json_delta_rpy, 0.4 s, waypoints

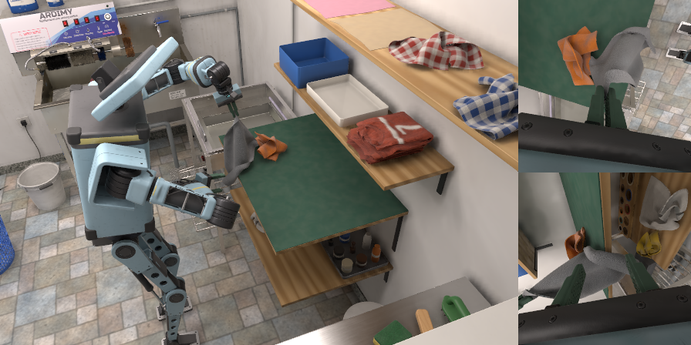R 345 7 923, 85 39 -37, -33 -16 -93, 61. L 478 190 1129, 24 0 -97, -97 0 -24, 4. Base. Camera 157 -1357 2092, 20 75 -64, 95 -30 -5

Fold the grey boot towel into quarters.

{"right": {"position": {"x": -0.2, "y": 0.0, "z": 0.0}}, "left": {"position": {"x": -41.5, "y": -2.8, "z": 6.1}, "rotation": {"roll": -0.6, "pitch": -8.4, "yaw": 1.5}, "grip": 0.00}, "base": {"forward": -0.2, "left": 0.0, "turn_left": 0.0}}
